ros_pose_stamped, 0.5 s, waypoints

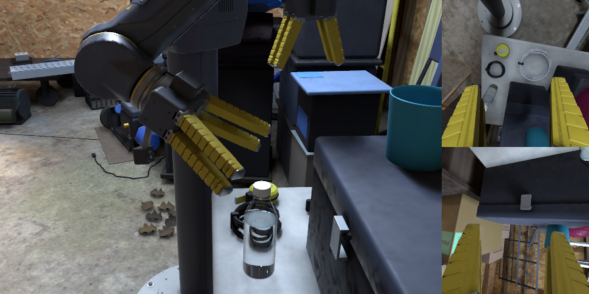R 654 -377 315, 74 44 -50, -51 86 0, 110. L 446 -24 347, 0 0 -100, 38 92 0, 110. Camera 1025 -736 571, -70 58 -42, 64 77 0
right_pose: {position: {x: 0.6537, y: -0.3768, z: 0.3145}, orientation: {x: -0.231, y: 0.835, z: 0.131, w: 0.482}}
right_gripper: {position: 0.1099}
left_pose: {position: {x: 0.4460, y: -0.0245, z: 0.3474}, orientation: {x: -0.195, y: -0.981, z: 0.000, w: 0.000}}
left_gripper: {position: 0.1101}

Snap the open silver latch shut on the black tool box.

finished: true
